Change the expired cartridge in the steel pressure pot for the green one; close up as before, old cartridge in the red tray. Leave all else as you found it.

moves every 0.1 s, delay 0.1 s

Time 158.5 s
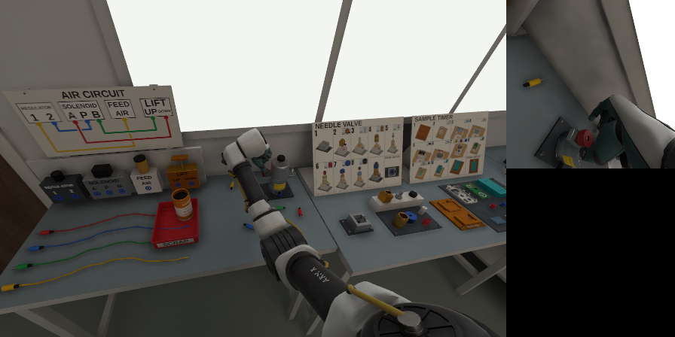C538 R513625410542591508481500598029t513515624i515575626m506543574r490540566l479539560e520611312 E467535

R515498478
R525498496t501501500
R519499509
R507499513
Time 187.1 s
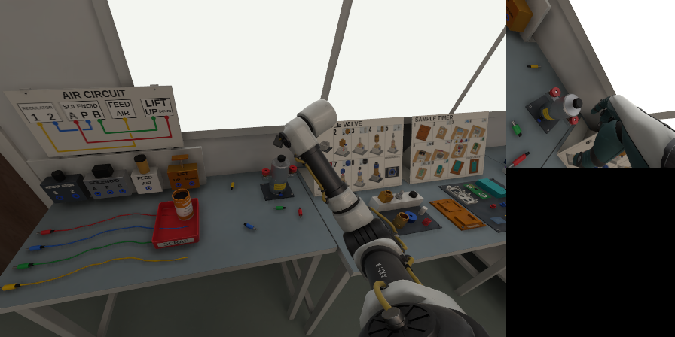C538 R541596394534593516459499591055t515499624i515594625m506544574r490540566l478539560e567602314 E467535

R493489482
R497495492500499498500
hold
hold
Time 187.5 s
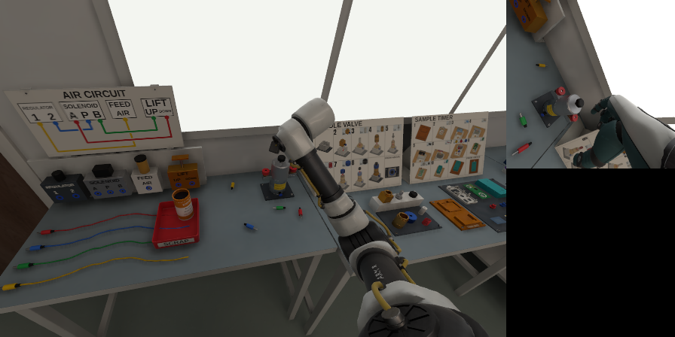C538 R539593390538590518457500590055t515499624i515594625m506544574r490540566l478539560e566603314 E467535

hold
hold
hold
R499498499
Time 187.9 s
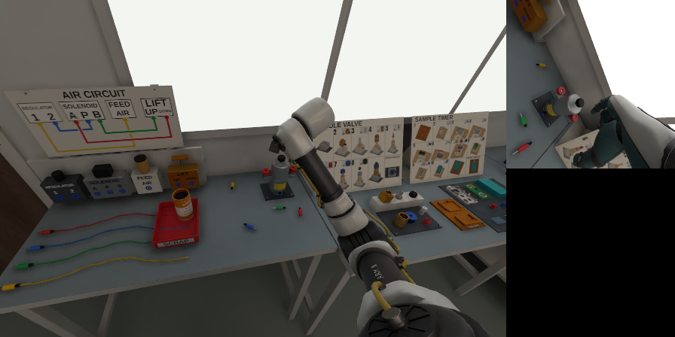C538 R539593390538591518457500590055t515499624i515594625m506544574r490540566l478539560e566603314 E467535

hold
hold
hold
hold
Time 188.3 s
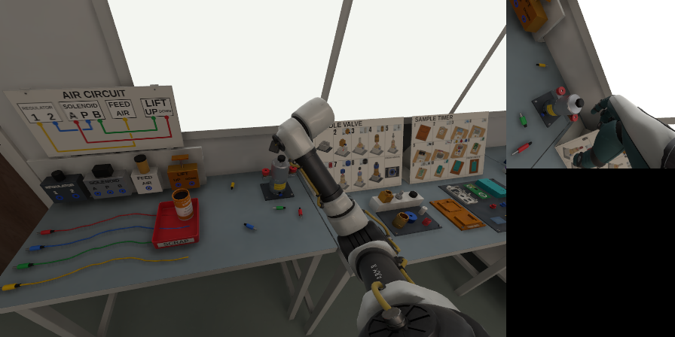C538 R539593390538591518457500590055t515499624i515594625m506544574r490540566l478539560e565603314 E467535

done
